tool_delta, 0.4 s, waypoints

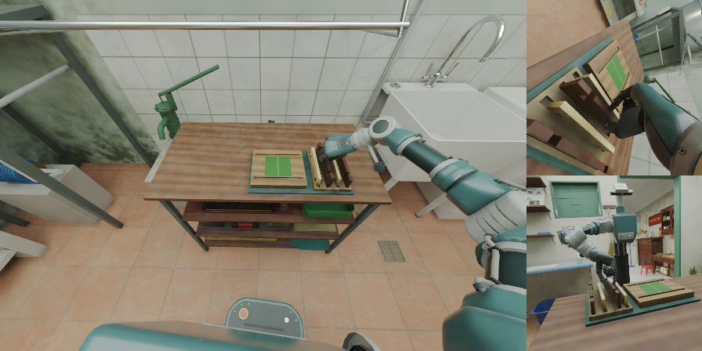R 253 507 494, -2 89 45, -100 0 -5, 5, tips 21 30 125, 21 64 125, 5 34 76, -9 33 68, -19 34 61. Base. Camera 594, 0 78 62, 100 0 0

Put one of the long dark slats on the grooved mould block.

R506501512500500500500t500500500i500500500m500500500r500500500l500500500
